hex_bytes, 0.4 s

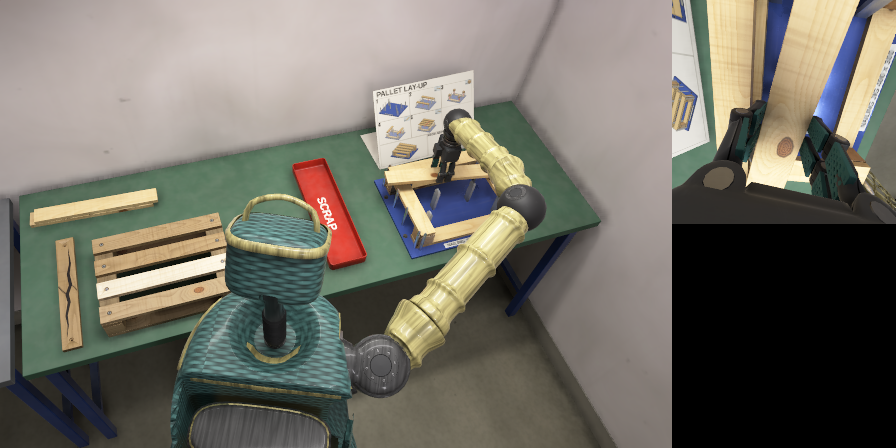R 471 1409 1264, 0 100 -1, 17 -1 -99, 54. Base. Camera 1568, 6 81 58, 100 -7 0

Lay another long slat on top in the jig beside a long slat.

A1B7DC7F980B7E862FA0F800800800
